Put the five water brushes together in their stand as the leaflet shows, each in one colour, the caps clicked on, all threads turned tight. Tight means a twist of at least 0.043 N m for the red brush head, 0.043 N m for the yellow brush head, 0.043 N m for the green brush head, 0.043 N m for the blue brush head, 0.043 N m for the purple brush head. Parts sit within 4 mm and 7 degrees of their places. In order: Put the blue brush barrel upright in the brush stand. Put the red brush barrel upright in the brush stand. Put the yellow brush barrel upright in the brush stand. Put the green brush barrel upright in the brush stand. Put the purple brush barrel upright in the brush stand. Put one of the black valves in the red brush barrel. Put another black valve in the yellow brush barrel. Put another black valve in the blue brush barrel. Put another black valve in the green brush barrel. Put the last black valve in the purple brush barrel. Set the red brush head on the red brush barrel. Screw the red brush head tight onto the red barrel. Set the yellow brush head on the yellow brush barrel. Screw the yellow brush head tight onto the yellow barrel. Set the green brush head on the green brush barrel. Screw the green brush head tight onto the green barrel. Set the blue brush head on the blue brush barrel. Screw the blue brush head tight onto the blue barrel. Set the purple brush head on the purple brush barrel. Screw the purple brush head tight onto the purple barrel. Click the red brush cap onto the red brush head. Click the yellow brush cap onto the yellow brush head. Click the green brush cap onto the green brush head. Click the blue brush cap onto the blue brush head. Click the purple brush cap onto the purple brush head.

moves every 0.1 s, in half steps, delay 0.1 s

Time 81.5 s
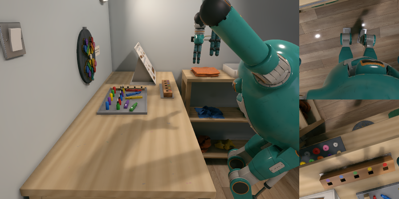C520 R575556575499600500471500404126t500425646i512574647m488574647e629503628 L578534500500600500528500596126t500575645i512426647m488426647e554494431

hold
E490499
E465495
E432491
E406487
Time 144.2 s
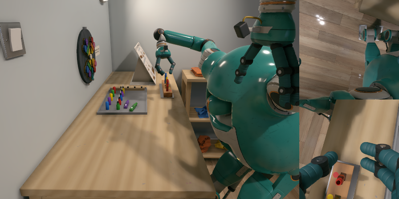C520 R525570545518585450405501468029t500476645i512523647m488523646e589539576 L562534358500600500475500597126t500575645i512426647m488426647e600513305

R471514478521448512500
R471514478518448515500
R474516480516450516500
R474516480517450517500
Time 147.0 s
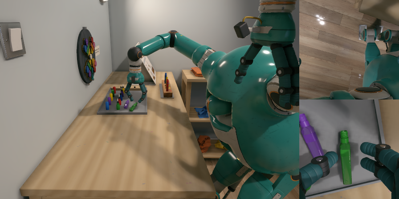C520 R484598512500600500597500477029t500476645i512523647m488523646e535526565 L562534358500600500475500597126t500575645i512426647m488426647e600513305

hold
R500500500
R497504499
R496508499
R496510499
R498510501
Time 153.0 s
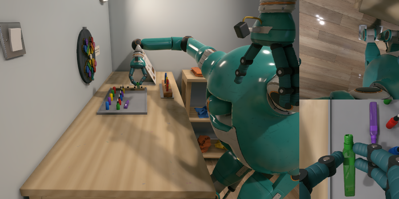C520 R486583540499582443400500502011t500485645i512512647m488514646e561535576 L562534358500600500474500597126t500575645i512426647m488426647e600513305

R507492521487558505500e581514507
R507492521487556505500
R507492519487554507500
R507492519488556508500e581528495
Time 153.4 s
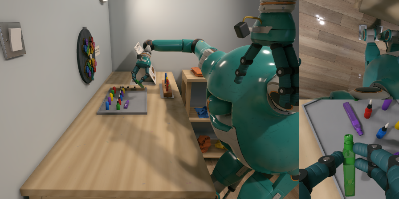C520 R486581544472576442410500544011t500485645i512512647m488514646e578538578 L562534358500600500474500597126t500575645i512426647m488426647e600513305

R509492520489556510500e581530490
R509490520489556510500e576518486
R509490518489556512500e574518482
R509492518492556513500e571514479
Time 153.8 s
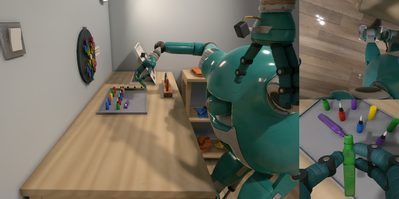C520 R487579549444568453436500577011t500485645i512512647m488514646e595543576 L562534358500600500475500597126t500575645i512426647m488426647e600513305

R509490520493556515500e566518477
R510488522493554517500e555532476
R511486524495554521500e555534474
R514484527495552523500e552536473
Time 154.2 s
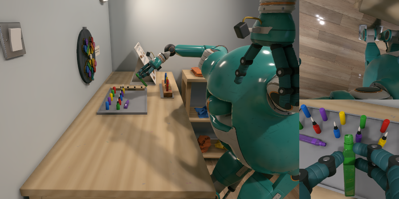C520 R489577554422559478472499596011t500485645i512512647m488514646e609548571 L562534358500600500474500597126t500575645i512426647m488426647e600513305

R525476542495538534500e562548459
R535468558495518546500
R547470562498506547500
R552474556499504540500e556584431
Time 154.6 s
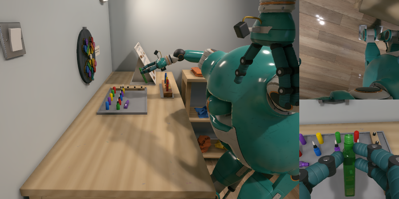C520 R494571563407537499499500600011t500485645i512512647m488514646e622558562 L562534358500600500475500597126t500575645i512426647m488426647e600513305

R554476551501504538500e530634422
R567480546501500534500e511650411
R587486543502498529500
R603492538501498521500
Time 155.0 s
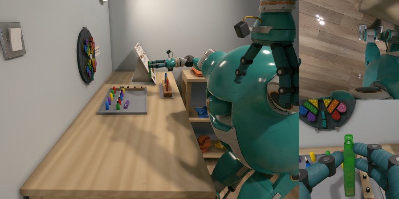C520 R506566574400509501501500600011t500485645i512512647m488514646e630581545 L562534358500600500474500597126t500575645i512426647m488426647e600513305

R605500533
R599516529
R588532528
R552548520
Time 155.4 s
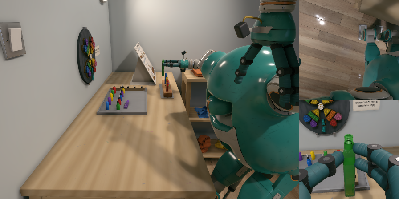C520 R529566582400500501501500600011t500485645i512512647m488514646e632594529 L562534358500600500474500597126t500575645i512426647m488426647e600513305

R508556512
R483548506
R477534502
R485518501
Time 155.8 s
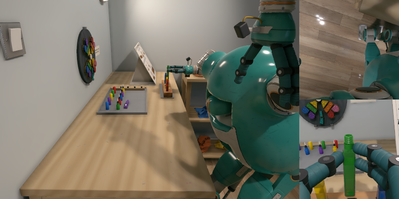C520 R534576584400499501501500600011t500485645i512512647m488514646e630600524 L562534358500600500474500597126t500575645i512426647m488426647e600513305

hold
hold
R500500500
R500502500504502499500
R500504500506502498500
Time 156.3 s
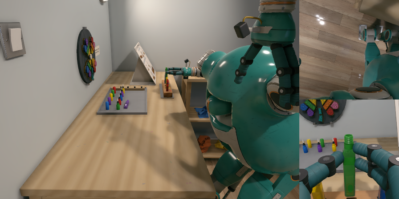C520 R532579585400500500500500600011t500485645i512512647m488514646e629601525 L562534358500600500474500597126t500575645i512426647m488426647e600513305

R502508499506500500500
R500510500
R500512500500500500500
R499512498
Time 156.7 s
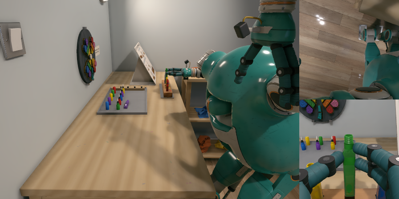C520 R532580585400500501501496600011t500485645i512512647m488514646e629602524 L562534358500600500474500597126t500575645i512426647m488426647e600513305

R500512500
R500512500
R500512500
R500512500
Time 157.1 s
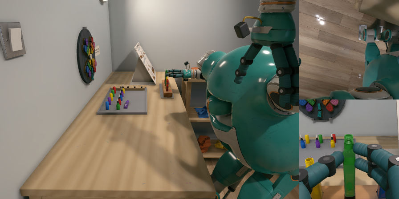C520 R532583584400500501501497600011t500485645i512512647m488514646e628603523 L562534358500600500474500597126t500575645i512426647m488426647e600513305

R500512500
R500512500
R500510500
R500510500
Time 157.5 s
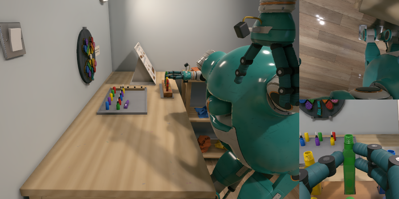C520 R532585584400500501501497600011t500485645i512512647m488514646e628604522 L562534358500600500474500597126t500575645i512426647m488426647e600513305

R500512500
R500512500
R500512500
R501512502
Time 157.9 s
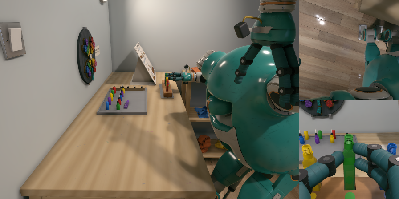C520 R532588584400500501501497600011t500485645i512512647m488514646e627605521 L562534358500600500474500597126t500575645i512426647m488426647e600513305

R501510502
R502510499
R501512497
R500508500
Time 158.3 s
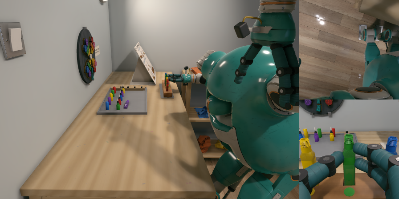C520 R532590585400500501501497600011t500485645i512512646m488514646e626606520 L562534358500600500474500597126t500575645i512426647m488426647e600513305

hold
R500500500
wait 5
Rt500508497i500492497m500493498
Rt500501500i500499500m500499500
Rt500499500i500501500m500501500
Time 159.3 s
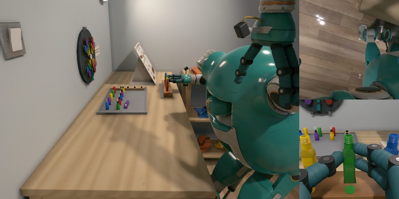C520 R532591584400500501501497600011t500485645i512513647m488514646e626606520 L562534358500600500474500597126t500575645i512426647m488426647e600513305

Rt500498500i500502500m500502500
Rt500497499i500503499m500503499
Rt500494500i500508500m500506500
Rt500494500i500508500m500506500
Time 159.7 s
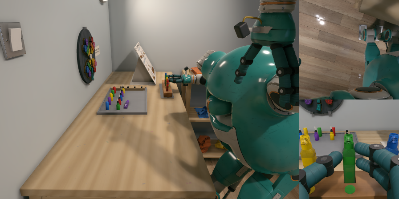C520 R532591584400500501501497600018t500482645i512516646m488517646e626606520 L562534358500600500474500597126t500575645i512426647m488426647e600513305

hold
hold
hold
R503498501m500501500
R511492500
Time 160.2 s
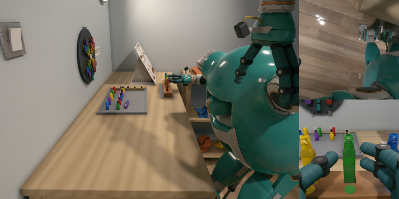C520 R532591584400500501501497600029t500477645i512523647m488522646e626606520 L562534358500600500474500597126t500575645i512426647m488426647e600513305

R519488500
R523488500
R519490500
hold
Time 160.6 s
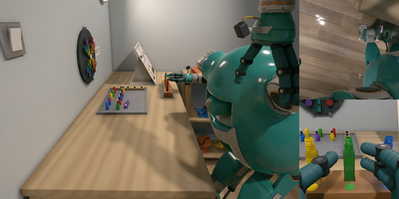C520 R535589584400500501501497600029t500476645i512523647m488523646e628605519 L562534358500600500474500597126t500575645i512426647m488426647e600513305

R502496499
hold
hold
R503492497518492496500t500493500i500507500m500507500
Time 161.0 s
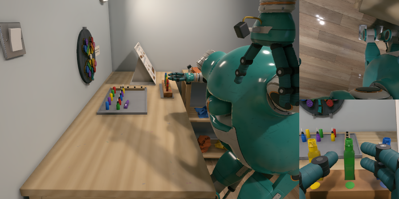C520 R537588584400500501501497600029t500476645i512523647m488523646e629604519 L562534358500600500474500597126t500575645i512426647m488426647e600513305

R506482492535484492500t500486500i500513500m500513500
R504474488545478490500t500488500
R504470486548474492500
R500470483547470494500
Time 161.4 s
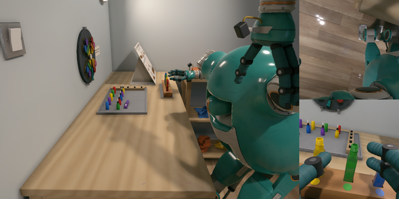C520 R537585583401506492491476597051t500465645i512533647m488533647e629602524 L562534358500600500474500597126t500575645i512426647m488426647e600513305

R497470480545468495500
R492468477543466495500
R489468474541464496500
R484468472540460499500
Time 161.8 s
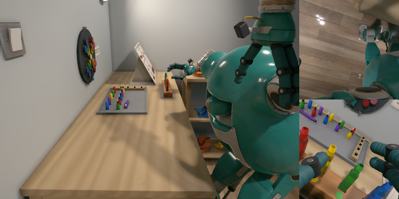C520 R537578578405516473468446578055t500463645i512536647m488535646e628596534 L562534358500600500474500597126t500575645i512426647m488426647e600513305

R480468469536456500500
R475468464532454501500
R470470462530454500500
R464472458526450501500
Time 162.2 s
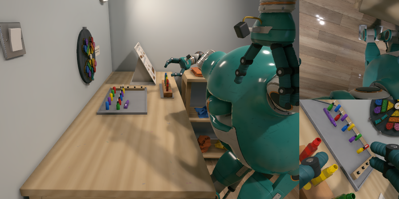C520 R533572571417527451448428547055t500463645i512536647m488535646e622590547 L562534358500600500474500597126t500575645i512426647m488426647e600513305

R460474453522448503500
R457476450520448502500
R456478448520448502500
R454484446518448502500
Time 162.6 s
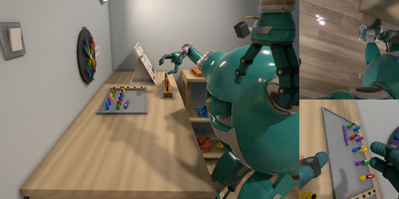C520 R525566560440537429438422511055t500463645i512536647m488535646e609583561 L562534358500600500474500597126t500575645i512426647m488426647e600513305

R453490445518448502500
R454496442518448504500
R457500443519448506500e418458533
R458506447520448508500e432446528
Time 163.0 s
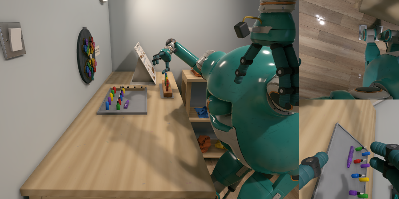C520 R516564548470547417442422476055t500463645i512536647m488535646e591576571 L562534358500600500474500597126t500575645i512426647m488426647e600513305

R461512450519450510500e427452522
R464516453519450512500e433454515
R466520457521450516500e432446511
R466524463521452518500e436454506
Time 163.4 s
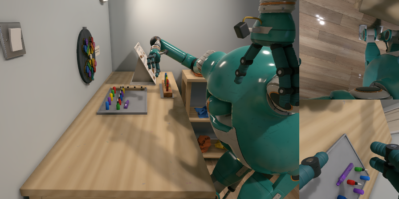C520 R508566537498558419463424446055t500463645i512536647m488535646e575566576 L562534358500600500474500597126t500575645i512426647m488426647e600513305

R468526469520454521500
R469526473521454522500e446462498
R469524477519454525500e450446496
R470526481519454525500e452454491
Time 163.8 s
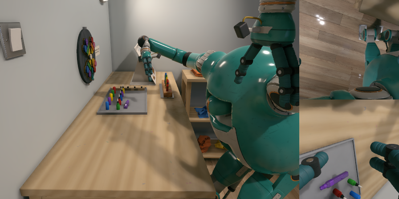C520 R501572530516571432497431427055t500463645i512536647m488535646e562556577 L562534358500600500475500597126t500575645i512426647m488426647e600513305

R469526483519454525500e450464490
R467524486518452526500e451464488
R466524489517452524500e459462487
R465524491517454524500
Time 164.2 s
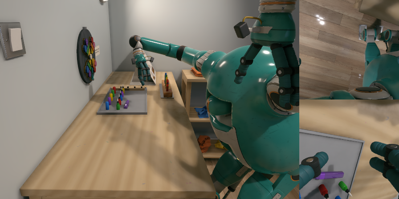C520 R495578527523583450536445425055t500463645i512536647m488535646e551547575 L562534358500600500474500597126t500575645i512426647m488426647e600513305

R463524492515454524500
R461520492515452524500
R461520492515452524500
R459518491515452524500
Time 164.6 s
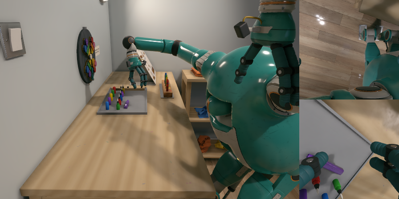C520 R487583526522592469569463438055t500463645i512536647m488535646e543539571 L562534358500600500474500597126t500575645i512426647m488426647e600513305

R458520494517450524500
R455518493516450522500
R455518493516452522500
R455522493516454522500
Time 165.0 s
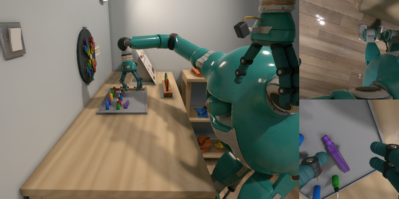C520 R477587524514598487592482465055t500463645i512536647m488535646e536529566 L562534358500600500474500597126t500575645i512426647m488426647e600513305

R459524491514456521500
R469524492509470514500
R480520492503484509500
R492512496
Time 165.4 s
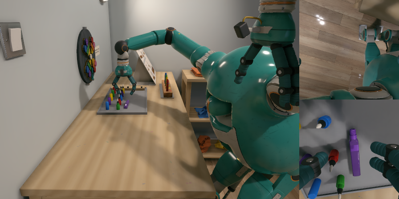C520 R468592523503600500600497493055t500463645i512536647m488535646e531521560 L562534358500600500475500597126t500575645i512426647m488426647e600513305

R497504499499498503500
hold
hold
hold
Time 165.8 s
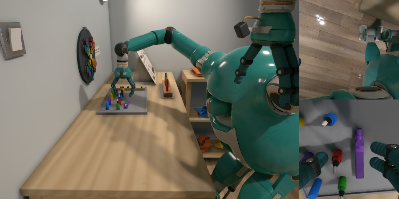C520 R467594523500600500600500496055t500463645i512536647m488535646e530521559 L562534358500600500474500597126t500575645i512426647m488426647e600513305

R501500497500498500500
R501504496
R501508496
R502510499
R500512500
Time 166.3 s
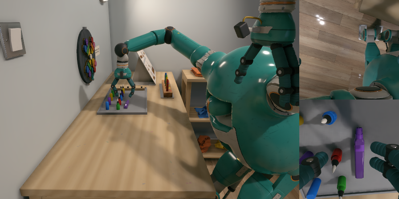C520 R467594522500600500600500497055t500463645i512536647m488535646e530521559 L562534358500600500474500597126t500575645i512426647m488426647e600513305

R500512500
R500512500
R500512500
R500512500
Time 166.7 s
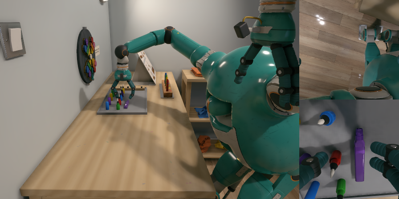C520 R467597522500600500600500497055t500463645i512536647m488535646e529520559 L562534358500600500474500597126t500575645i512426647m488426647e600513305

R501510502
R501510502
R500512500
R500512500
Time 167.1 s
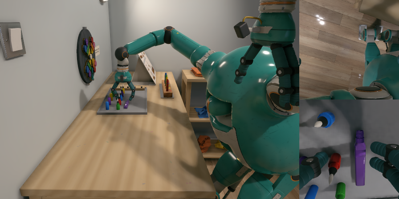C520 R467599522500600500600500497055t500463645i512536647m488535646e529520558 L562534358500600500474500597126t500575645i512426647m488426647e600513305

R500512500
R500510500
R500510500
R500512500
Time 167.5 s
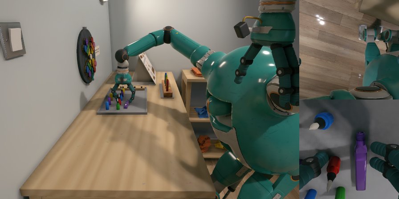C520 R467602522500600500600500497055t500463645i512536647m488535646e528520558 L562534358500600500474500597126t500575645i512426647m488426647e600513305

R500512500
R500510500
R500506500
hold
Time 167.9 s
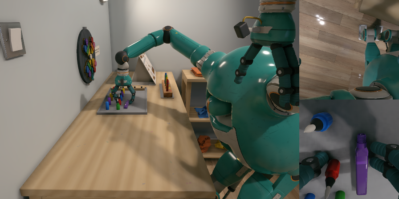C520 R467604522500600500600500497055t500463645i512536647m488535646e528520557 L562534358500600500474500597126t500575645i512426647m488426647e600513305

R500500500
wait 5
Rt500505500i500495500m500495500
hold
Rt500505500i500495500m500495500
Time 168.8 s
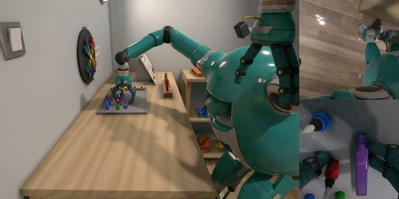C520 R467604522500600500600500497051t500465645i512534647m488533647e528520557 L562534358500600500474500597126t500575645i512426647m488426647e600513305

Rt500505500i500495500m500495500
Rt500505500i500495500m500495500
Rt500505500i500495500m500495500
Rt500505500i500495500m500495500
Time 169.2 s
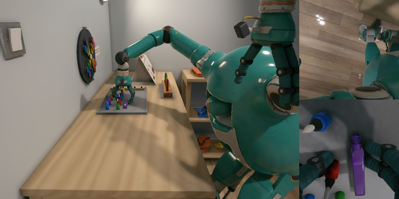C520 R467604522500600500600500497040t500471645i512528647m488528647e528520557 L562534358500600500474500597126t500575645i512426647m488426647e600513305

Rt500505500i500495500m500495500
Rt500505500i500495500m500495500
Rt500505500i500495500m500495500
Rt500505500i500495500m500495500
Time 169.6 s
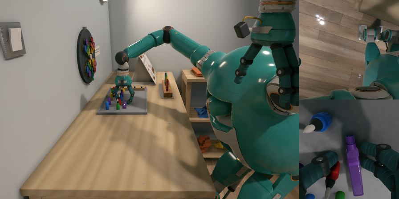C520 R467604522500600500600500497028t500477645i512523647m488522647e528520557 L562534358500600500474500597126t500575645i512426647m488426647e600513305

Rt500505500i500495500m500495500
Rt500505500i500495500m500495500
Rt500505500i500495500m500495500
Rt500505500i500495500m500495500
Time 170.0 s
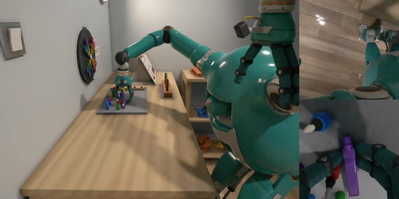C520 R467604522500600500600500497016t500483645i512517647m488516647e528520557 L562534358500600500474500597126t500575645i512426647m488426647e600513305

Rt500502500i500495500m500495500
Ri500499499m500498499
Rt500508496i500495497m500494497
Rt500514494i500491496m500490496
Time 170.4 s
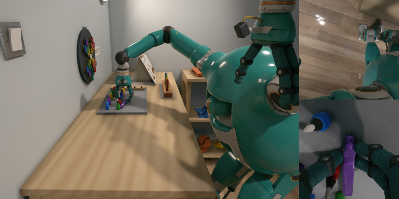C520 R467604522500600500600500497013t500484646i512514647m488514647e528520557 L562534358500600500474500597126t500575645i512426647m488426647e600513305

Rt500517492i500488495m500488495
R500498500
R500486500t500515493
R500472500
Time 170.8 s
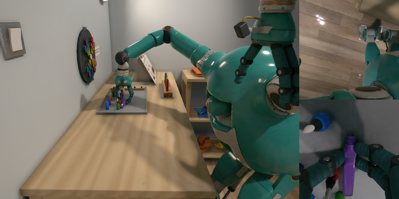C520 R467604522500600500600500497011t500486645i512514646m488514646e528520557 L562534358500600500474500597126t500575645i512426647m488426647e600513305

R499454498503498501500m500487495
R506446498509492501500
R519456493522480503500
R529470492534468507500
